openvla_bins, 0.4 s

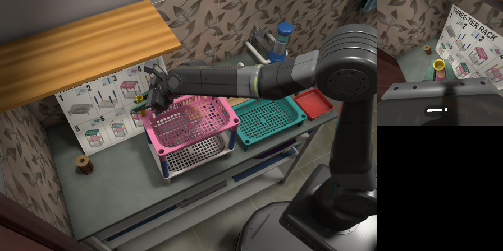R -156 -63 896, -75 31 58, 8 -83 54, 19. Camera 1000, -2 -55 -83

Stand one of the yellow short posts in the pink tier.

128 130 131 129 129 128 2
